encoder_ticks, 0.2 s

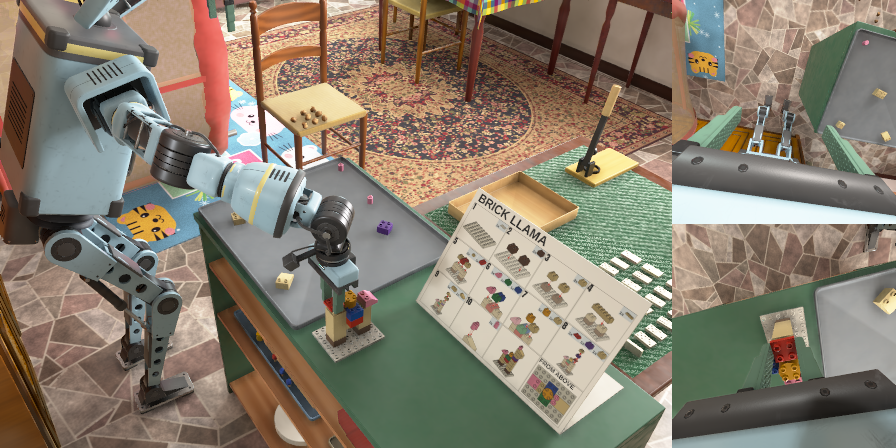R joints 33 100 -39 52 117 -74 133, 258 -817 130, 0 1 -100, -1 100 1, 31. L joints 133 10 -69 85 108 -115 82, 432 16 417, 0 0 -100, 0 -100 0, 110. Torso joints 432. Base. Camera -220 -1573 1036, 43 66 -62, 84 -54 0
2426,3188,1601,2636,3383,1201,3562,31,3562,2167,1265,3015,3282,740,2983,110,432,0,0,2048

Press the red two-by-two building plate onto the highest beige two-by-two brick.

2422,3180,1613,2628,3373,1197,3567,0,3562,2166,1265,3014,3282,740,2983,110,432,0,0,2048
